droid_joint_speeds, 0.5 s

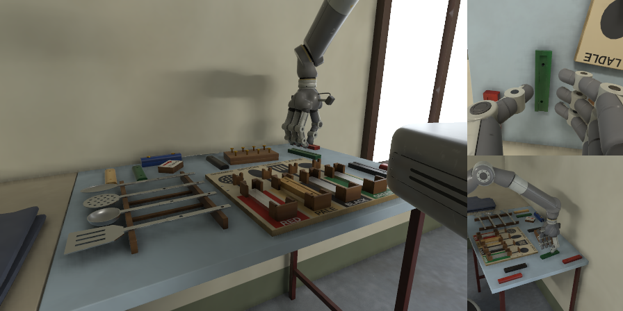R joints -11 52 -4 71 -15 69 -135, 731 101 60, -1 1 -100, -53 85 1, 35, tips 0 -30 175, 30 28 178, 0 28 178, -30 28 178. Torso joints 718. Camera -166 371 248, 97 -2 -26, -3 -100 -2

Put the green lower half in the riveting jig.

[0.01, 0.06, 0.00, -0.07, 0.00, 0.01, -0.01, 0.77, 0.000, 0.000, 0.000, 0.000, 0.000, 0.000, 0.000, 0.000, 0.000, 0.000, 0.000, 0.000, 0.000]
